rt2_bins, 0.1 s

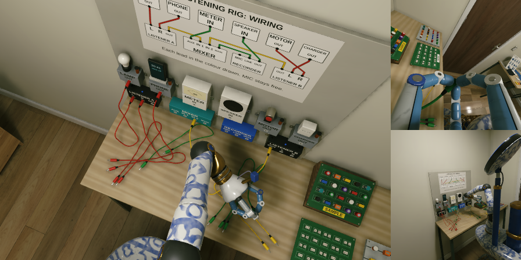R 396 -226 279, -36 -86 -37, -93 36 6, 8, tips 0 -13 132, 9 4 131, -11 6 132. Base. Camera 199 -93 1282, 35 13 -93, 38 -92 1

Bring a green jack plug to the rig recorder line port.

0 130 127 145 113 137 142 255 128 128 128 128 128 128 128 128 128 128 128 128
